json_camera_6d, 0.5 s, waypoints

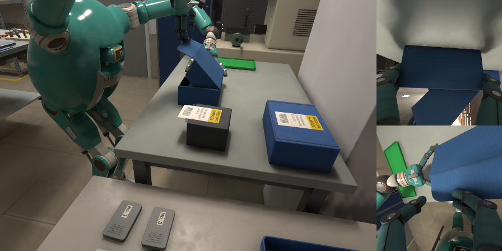R 2 -355 883, 17 59 79, -38 78 -50, 50, tips 0 -34 145, 12 32 146, -12 34 146. L 73 -226 995, -16 89 -42, 99 12 -12, 126, tips 0 87 138, 12 -74 145, -12 -78 143. Base. Camera 1246, 3 -84 -54
{"right": {"position": [0.002, -0.355, 0.883], "rotation": [0.909, 0.215, -0.358, -0.381, 0.778, -0.500], "gripper": 0.050, "thumb": [0.000, -0.034, 0.145], "index": [0.012, 0.032, 0.146], "middle": [-0.012, 0.034, 0.146]}, "left": {"position": [0.073, -0.226, 0.995], "rotation": [0.061, 0.435, 0.898, 0.985, 0.118, -0.124], "gripper": 0.126, "thumb": [0.000, 0.087, 0.138], "index": [0.012, -0.074, 0.145], "middle": [-0.012, -0.078, 0.143]}, "base": [0.000, 0.000, 0.000]}

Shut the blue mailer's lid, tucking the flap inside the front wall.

{"right": {"position": [0.007, -0.345, 0.888], "rotation": [0.898, 0.155, -0.411, -0.364, 0.786, -0.500], "gripper": 0.053, "thumb": [0.000, -0.034, 0.145], "index": [0.012, 0.038, 0.147], "middle": [-0.012, 0.033, 0.147]}, "left": {"position": [0.068, -0.225, 0.995], "rotation": [0.079, 0.437, 0.896, 0.981, 0.125, -0.147], "gripper": 0.126, "thumb": [0.000, 0.059, 0.150], "index": [0.012, -0.060, 0.149], "middle": [-0.012, -0.074, 0.145]}, "base": [0.000, 0.000, 0.000]}
